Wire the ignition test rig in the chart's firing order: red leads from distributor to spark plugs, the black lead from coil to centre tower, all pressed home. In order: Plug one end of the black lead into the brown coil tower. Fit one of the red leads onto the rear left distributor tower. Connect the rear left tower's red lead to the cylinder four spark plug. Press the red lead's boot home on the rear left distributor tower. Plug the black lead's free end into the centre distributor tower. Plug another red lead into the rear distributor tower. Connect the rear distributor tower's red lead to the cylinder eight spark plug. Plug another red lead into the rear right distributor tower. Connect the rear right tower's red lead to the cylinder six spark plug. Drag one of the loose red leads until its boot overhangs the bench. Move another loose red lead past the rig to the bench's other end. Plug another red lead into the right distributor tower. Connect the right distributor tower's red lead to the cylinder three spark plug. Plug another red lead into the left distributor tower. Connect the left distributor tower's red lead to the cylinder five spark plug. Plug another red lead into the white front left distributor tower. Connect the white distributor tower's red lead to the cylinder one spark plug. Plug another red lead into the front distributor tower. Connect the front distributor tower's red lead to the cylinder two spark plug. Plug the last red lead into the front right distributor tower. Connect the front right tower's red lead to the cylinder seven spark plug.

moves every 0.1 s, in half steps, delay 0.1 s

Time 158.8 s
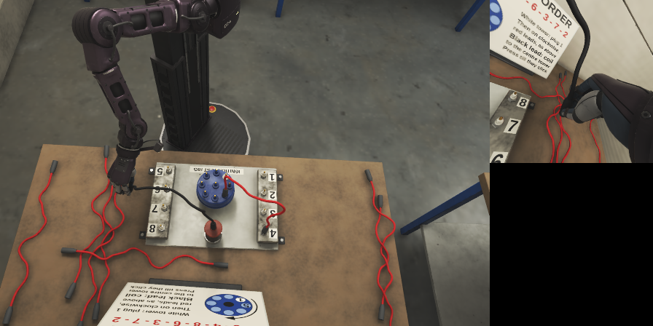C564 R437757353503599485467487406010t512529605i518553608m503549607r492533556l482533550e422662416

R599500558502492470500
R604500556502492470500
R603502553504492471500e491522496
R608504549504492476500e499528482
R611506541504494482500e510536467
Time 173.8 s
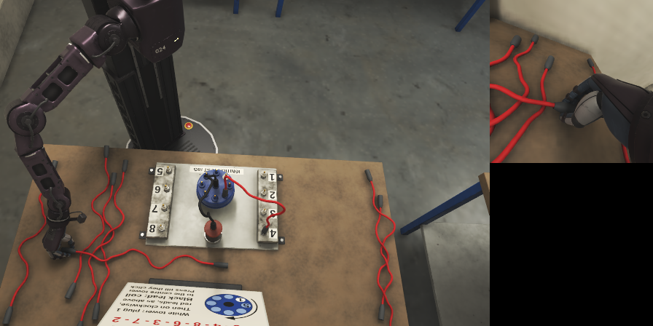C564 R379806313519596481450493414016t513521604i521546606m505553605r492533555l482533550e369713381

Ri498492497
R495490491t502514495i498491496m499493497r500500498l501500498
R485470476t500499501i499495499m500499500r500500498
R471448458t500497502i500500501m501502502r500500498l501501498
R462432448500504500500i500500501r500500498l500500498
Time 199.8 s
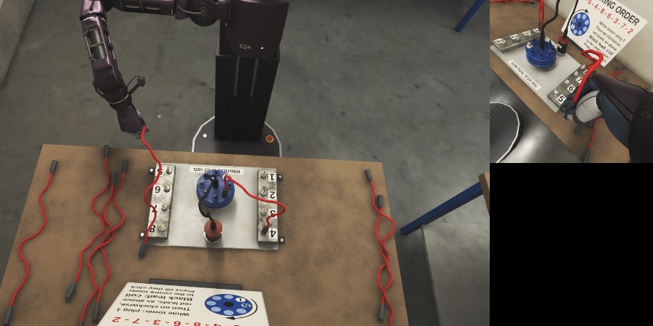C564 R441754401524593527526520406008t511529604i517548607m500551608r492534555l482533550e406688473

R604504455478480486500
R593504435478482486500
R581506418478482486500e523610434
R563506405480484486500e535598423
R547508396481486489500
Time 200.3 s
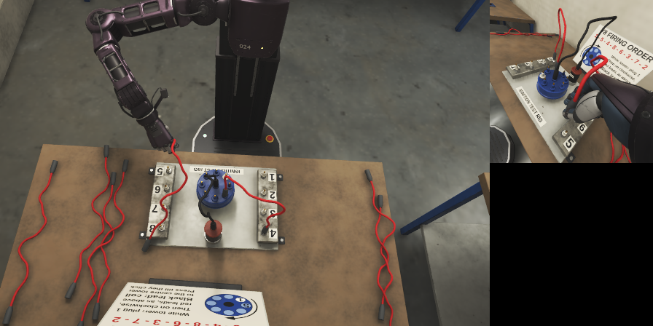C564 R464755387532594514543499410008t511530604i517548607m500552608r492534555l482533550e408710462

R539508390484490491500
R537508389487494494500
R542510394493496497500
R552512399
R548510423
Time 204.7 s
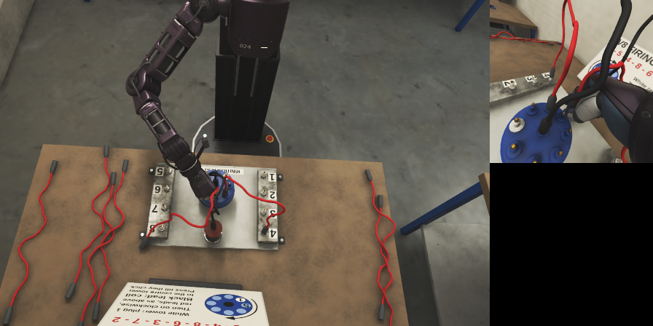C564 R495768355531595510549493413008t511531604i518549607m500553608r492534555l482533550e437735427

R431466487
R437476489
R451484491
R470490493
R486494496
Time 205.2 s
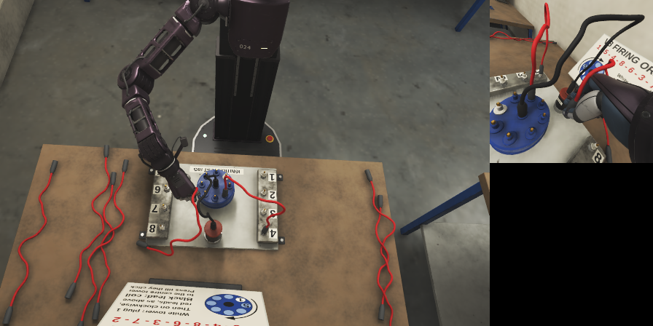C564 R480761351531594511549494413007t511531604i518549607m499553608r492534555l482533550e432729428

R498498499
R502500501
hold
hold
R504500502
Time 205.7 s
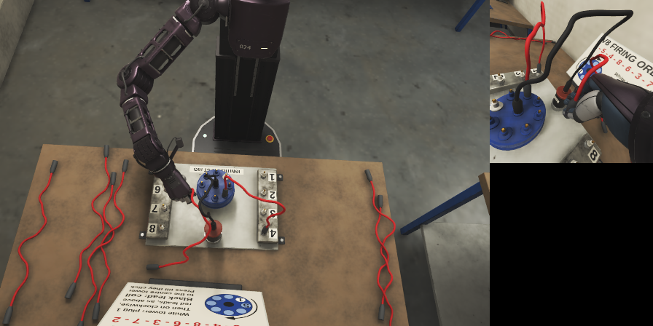C564 R478760350531595511549494413007t511531604i518549607m499553608r492534555l482533550e432729428

hold
hold
hold
hold
R536504512497500497500e500506504
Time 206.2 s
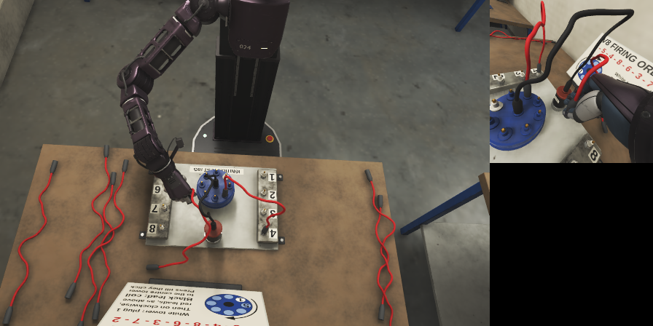C564 R478760350531595511549494413007t511531604i518549607m499553608r492534555l482533550e432729428

R570512521494500493500e506518507
R581516524493500490500e510524507
R571516519495500491500
R552518515496500494500
R536524512496498494500
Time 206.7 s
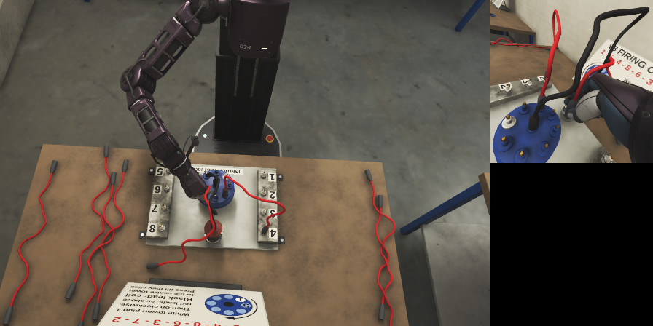C564 R493764354536593507548488413007t511531604i518549607m499553608r492534555l482533550e434734429

R519526506
R509528504
R503522503
R501516503
R501510503
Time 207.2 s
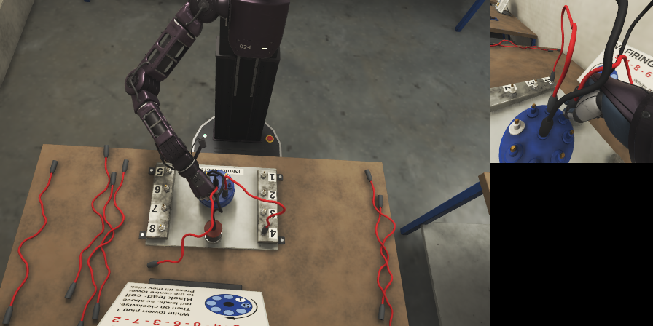C564 R496769355538592506549486414007t511531604i518549607m499553608r492534555l482533550e436737430

R501506503499500502500
R502504501
hold
hold
R500504500
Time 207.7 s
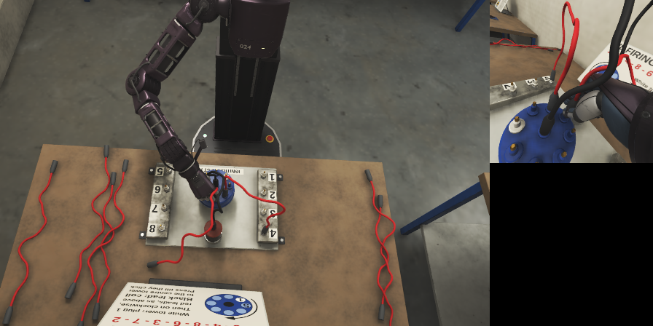C564 R496771355538592506549486414007t511531604i518549607m499553608r492534555l482533550e436737430

hold
hold
R502504501501500503500
R502508501502502505500
R502516501
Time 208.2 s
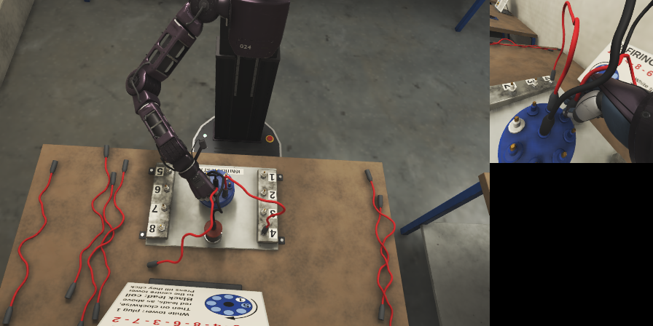C564 R497771355538592506549486414007t512531604i518549607m500553608r492534555l482533550e436737430

R502522501
R499524502
R499526502
R499524502
hold
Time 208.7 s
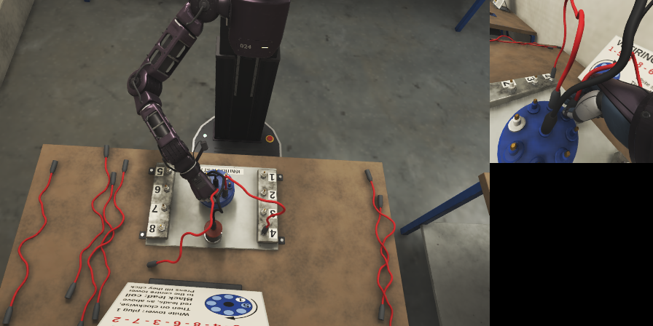C564 R497773355537593506548486413007t512532604i518549607m500553608r492534555l482533550e437738430

hold
hold
hold
R499506502t499501499i501500498m504493496
R499500502500500500500t500488500i502509497m506505497
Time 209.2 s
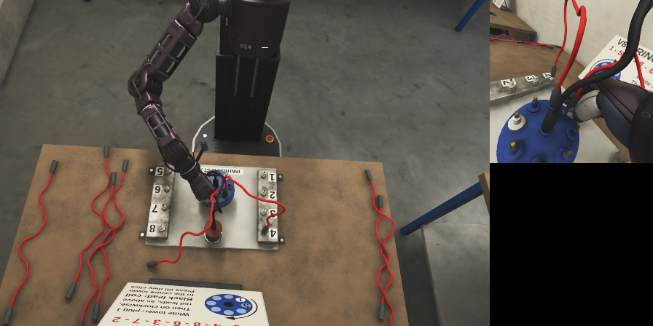C564 R497774355537593506548486413007t513532604i518549607m500553608r492534555l482533550e437739430

Rt500486500i503511497m506505496
Rt499486500i503511498m504504497
Rt500496500i502507499m503502499
Rt500502500m500500501
Ri500501500
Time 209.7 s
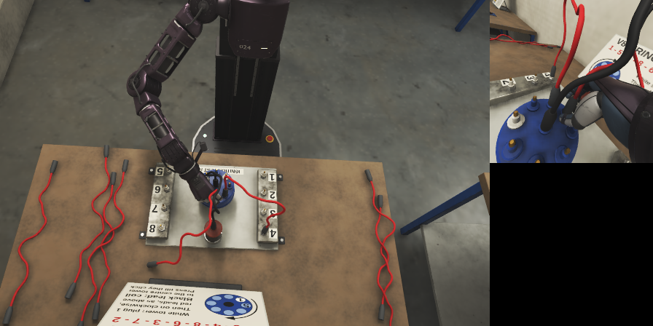C564 R496775355537593506548486413029t513518604i522562603m507558604r492534555l482533550e437739431

Ri499499501m498499501
Ri499498501
Ri499497501
R504498502i499497501
R503496499501500503500i499497501
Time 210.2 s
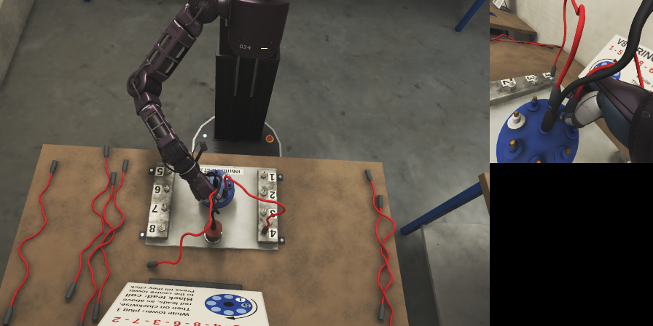C564 R496775355537593506548486413025t513521604i521560604m505558605r492534555l482533550e437739431

R500490496506500511500i499497501
R497484492509500519500
R499484493506500516500i500498500
hold
hold
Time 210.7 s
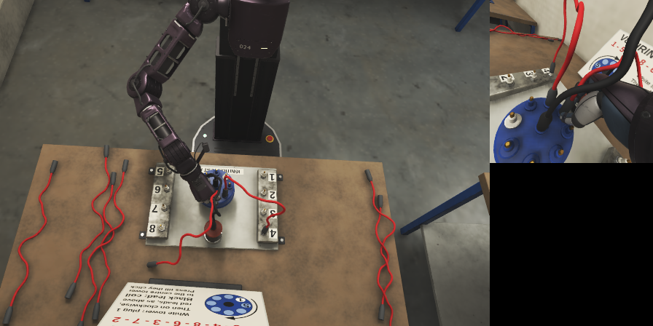C564 R495773354529595510549494413023t513521604i520556606m505558605r492534555l482533550e438736427

R504496502500500500500
Ri500501500
hold
Rt501508500i498493500m498491500
Rt501512500m498492501
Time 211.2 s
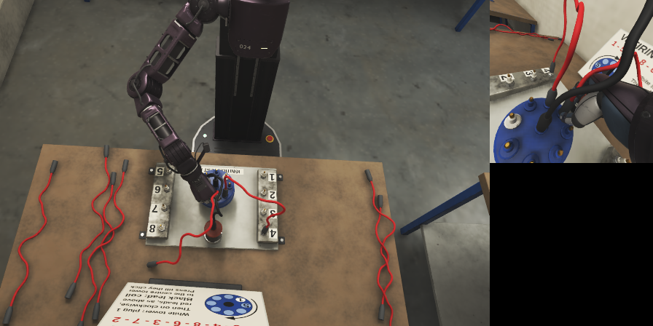C564 R496773354529595510549495413023t513521604i520556606m505558605r492534555l482533550e438736427

Ri499492500m499491500
Ri499492499m500492499
Rt500510498i499492499m501490498
Rt500514497i499491499m501489498
Rt500519495i499491498m501489497
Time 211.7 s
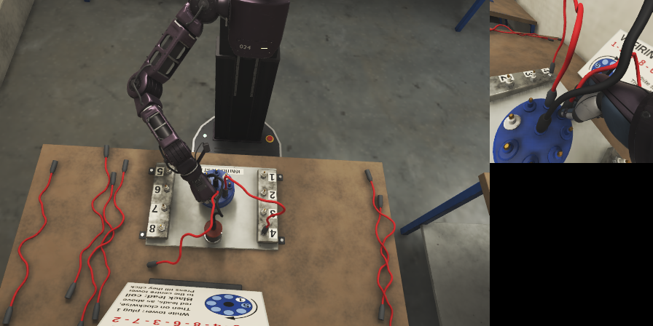C564 R496773354529595510549494413010t513528605i518553607m503549607r492534555l482533550e438736427

Rt500523493
Rt500526490
hold
hold
R501496503497500497500
R498492505492500494500
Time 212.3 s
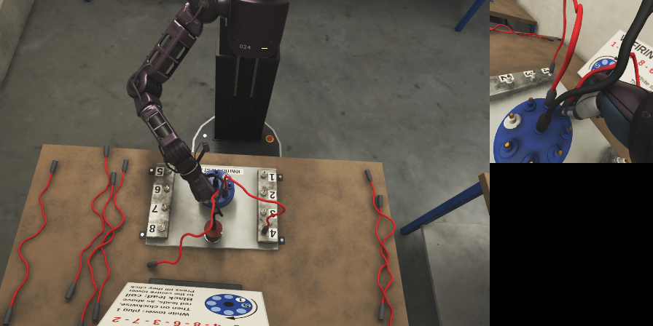C564 R495772354529595510549494413009t513530606i518554608m503550609r492534555l482533550e438736427

R498496505492500494500
R500506504
R502512505
R503518503
R503518503
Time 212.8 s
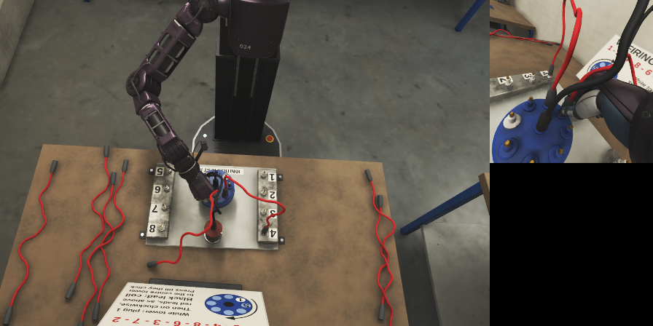C564 R495773354532594505548488413008t513532606i518555608m503550609r492534555l482533550e437737429

hold
hold
hold
hold
hold
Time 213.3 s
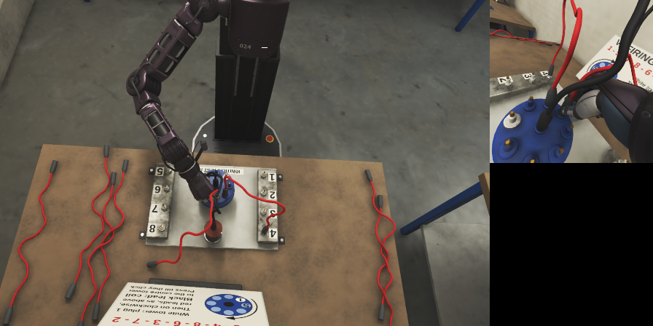C564 R495773354533594505548488413008t514532605i518555608m503551609r492534555l482533550e437737430

R501508503
R499502502
R500498500
R502494501
hold
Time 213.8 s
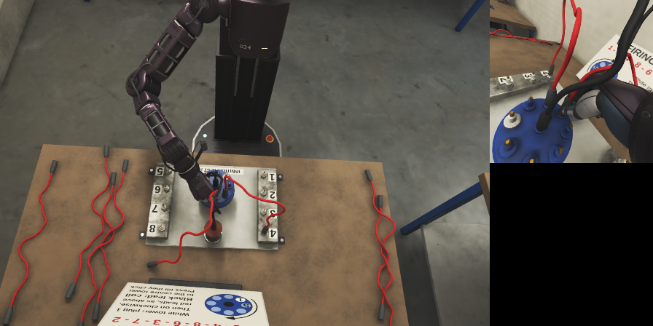C564 R495772354532595506548489413008t513532605i518555608m503551609r492534555l482533550e436737429

hold
R501496503t499497499i501492497m502498496
R496494500t499483498i502506496m501512495
R470474489t499481498i502509496m502515495
R438450476i501510496m502514497
R419444474t500495500i501508498m501504501
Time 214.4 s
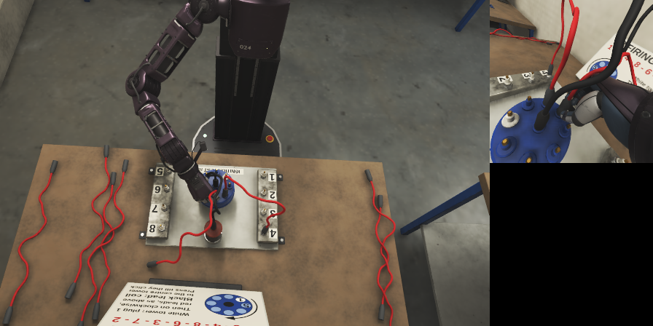C564 R493771353532595506549489413027t513520604i520559605m505559604r492534555l482533550e436736429

R413454478t500501501
R425464486i499499502m499497502
R436470491i499497502
R462482496t500501500i499496502
R481490498
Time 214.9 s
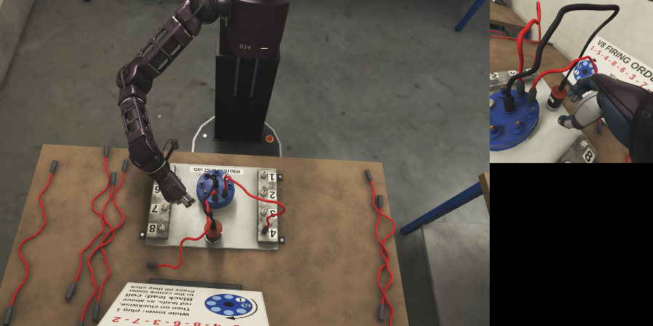C564 R472760348532595506549489413035t512515605i520564605m505562606r492534555l482533550e431728429

hold
R502502501
hold
hold
hold
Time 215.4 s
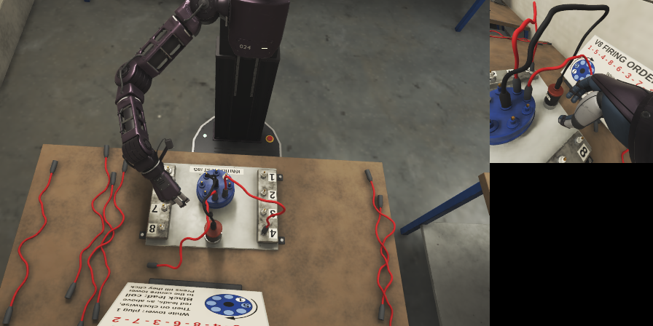C564 R471759347532595506548489413034t513516605i520562605m505562606r492534555l482533550e431728429

R502498501
R502496501
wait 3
R500500504
R494500508 B501501503
R485498513500502500500 B503502506
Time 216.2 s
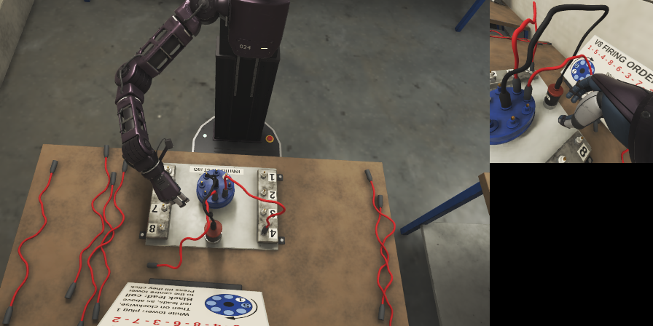C564 R471759348532595506549489413034t513516605i520562605m505562606r492534555l482533550e431728429

R477498516500504500500 B504503509
R469498519500506500500 B505504512
R460500526500506500500 B506505514
R455498532500506500500 B507506517
R449500536500508500500e461484544 B508507519
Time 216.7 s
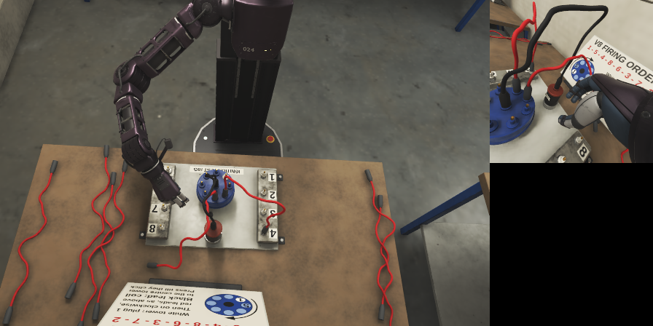C564 R471759347532595506549489413034t513516605i520562605m505562606r492534555l482533550e430727428

R444498536500508500500 B508508521
R441498539500510500500 B509508522
R437500542500510500500 B509508523
R436500544502510501500 B510508523
R435500543502510501500 B510509523
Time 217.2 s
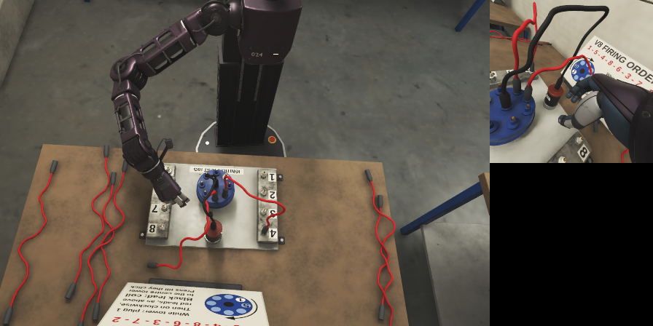C564 R471759347532595506548489413034t513516605i520562605m505562606r492534555l482533550e428721428

R437498542500510500500 B510509523
R440498541500508500500 B509508522
R442498540500508500500 B508507521
R447500535500508500500 B508507519
R450500532500508500500 B507506518
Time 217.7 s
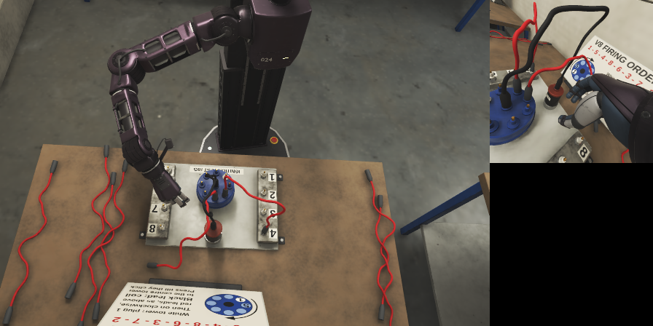C564 R471759348532595506549489413034t513516605i520562605m505562606r492534555l482533550e429711428

R459498528500506500500 B506505516
R466498522500504500500 B505505513
R472498518500504500500 B505504510
R483500514 B503502506
R491500509 B502501503
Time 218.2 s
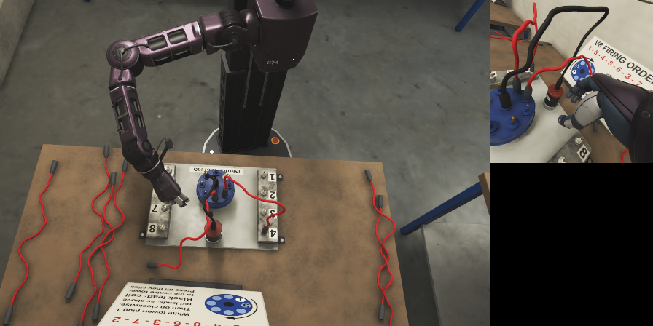C564 R471759347532595506549489413034t513516605i520562605m505562606r492534555l482533550e430702426

hold
hold
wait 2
R502498501
Re499504502
Re497506501
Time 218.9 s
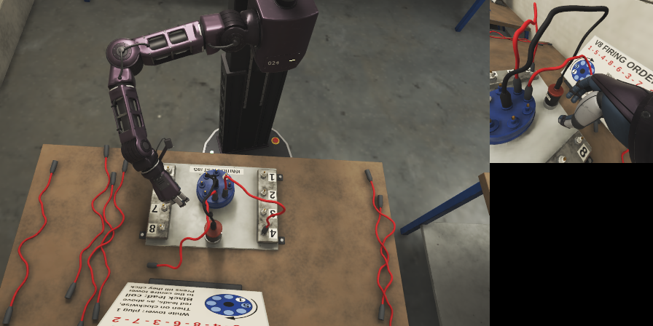C564 R471759348532595506549489413034t513516605i520562605m505562606r492534555l482533550e431701426

Re499510502
R503496499e498512504
Re498514504
Re500516504
Re499516506
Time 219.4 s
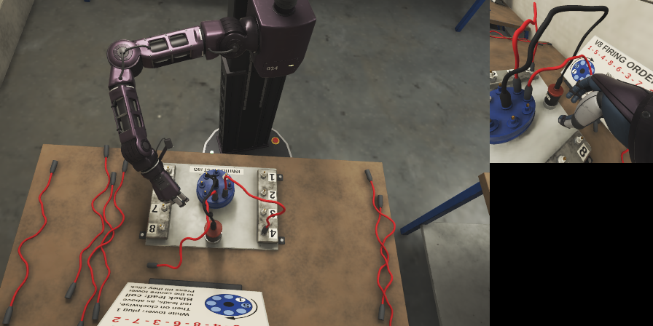C564 R471759347532595506549489413034t513516605i520562605m505562606r492534555l482533550e430704427

Re499518506
Re500520504
R502500501e499520506
Re500518504
hold
